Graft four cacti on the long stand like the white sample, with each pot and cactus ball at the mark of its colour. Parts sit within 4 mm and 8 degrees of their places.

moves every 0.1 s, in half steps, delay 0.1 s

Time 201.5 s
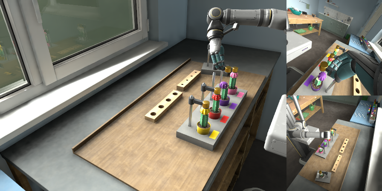C531 R575601466533591476442500419006t513529604i520548605m506548605e646564475

hold
hold
R500502500498498500500
R500506498494490501500
R500510498490486502500
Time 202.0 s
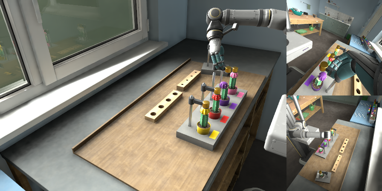C531 R575601466534591476443500418006t513529604i520548605m506548605e645564475

R498512498492488502500
R498512500
R500512500
R500512502
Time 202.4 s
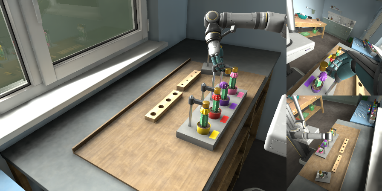C531 R575603466535590475448496415006t513529604i520548605m506548605e643566476

R500512500
R500512500
R500512500
R500514500
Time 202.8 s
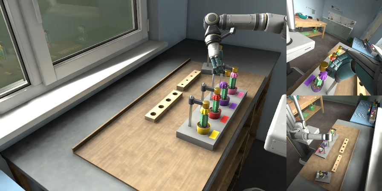C531 R575605466535590475448496415006t513529604i520548605m506548605e643567476

R500514500
R500514500
R500514500
R500514500
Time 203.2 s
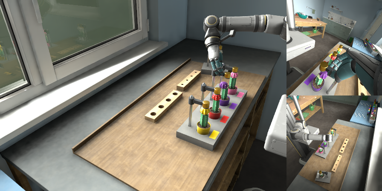C531 R575608466535590475448496415006t513529604i520548605m506548605e643568476

R500514500
R500514500
R500512500
R500512500
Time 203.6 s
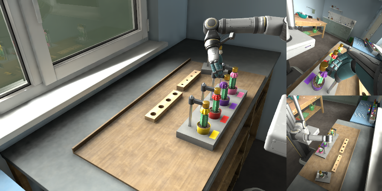C531 R575610466535590475448496415006t513529604i520548605m506548605e644569476

R500510500
Rt501519493
hold
hold
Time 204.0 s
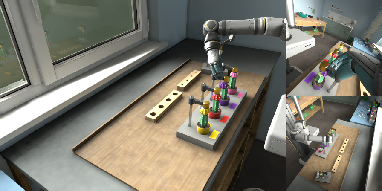C531 R575612466535590475448496415006t513529604i520548605m506548605e644569477

Rt501515495i499493498m499492497
R498498502t500506498i500497499m500497499
Rt500499500i500501500m500501500
R500496500t500499500e498506502
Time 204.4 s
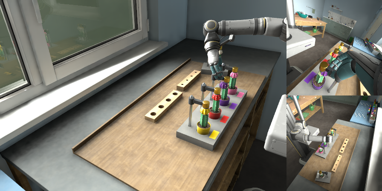C531 R575612466535590475448496415008t513528604i520549605m506548606e644569477

R500496500t500499500i500502500m500502500
R500492500t500498500i500502500m500502500
R500478500t500496500i500505500m500506500
R502460498t500498500i500503500m500503500
